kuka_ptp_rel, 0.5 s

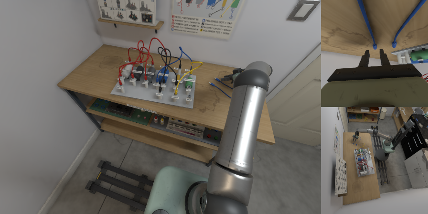R joints -2 60 -32 64 81 70 72, 775 -29 847, 40 60 -69, -84 55 0, 30. Torso joints 419. Base. Camera 2 174 1422, 56 19 -80, 32 -95 0

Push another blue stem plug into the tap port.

PTP_REL {A1 -0.22, A2 1.56, A3 0.70, A4 -1.56, A5 0.20, A6 -0.74, A7 0.52}
